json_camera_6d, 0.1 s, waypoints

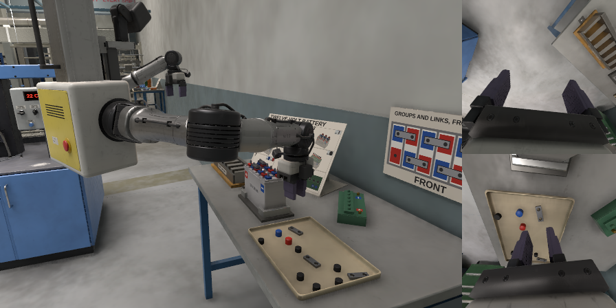R 186 112 867, 3 96 27, 82 -17 54, 28. L -277 -304 1512, 3 96 27, 74 16 -66, 94. Base. Camera 477, -3 -96 -27
{"right": {"position": [0.186, 0.112, 0.867], "rotation": [-0.565, -0.206, 0.799, 0.825, -0.173, 0.539], "gripper": 0.028}, "left": {"position": [-0.277, -0.304, 1.512], "rotation": [0.677, -0.218, 0.703, 0.736, 0.164, -0.657], "gripper": 0.094}, "base": [0.000, 0.000, 0.000]}

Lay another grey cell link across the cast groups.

{"right": {"position": [0.190, 0.173, 0.877], "rotation": [-0.538, -0.208, 0.817, 0.843, -0.167, 0.512], "gripper": 0.028}, "left": {"position": [-0.277, -0.305, 1.512], "rotation": [0.677, -0.218, 0.703, 0.736, 0.164, -0.657], "gripper": 0.094}, "base": [0.000, 0.000, -0.001]}
